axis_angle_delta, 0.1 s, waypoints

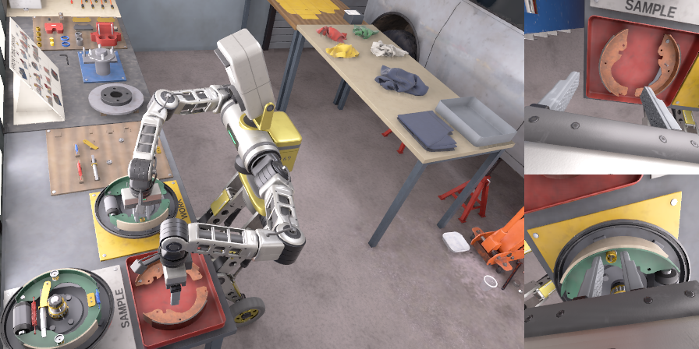R 442 137 112, 0 0 -100, 100 3 0, 26. L 421 454 205, 0 0 -100, -7 -100 0, 90. Base. Camera 572 998 1165, -38 -62 -68, -91 36 18

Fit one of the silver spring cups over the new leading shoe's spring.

right position: 0.0 0.0 1.3; rotation: 0.02 -0.04 -1.00 0.5
left position: 0.0 0.0 0.1; rotation: -0.45 -0.33 0.83 0.8
base: 0.0 0.0 0.0
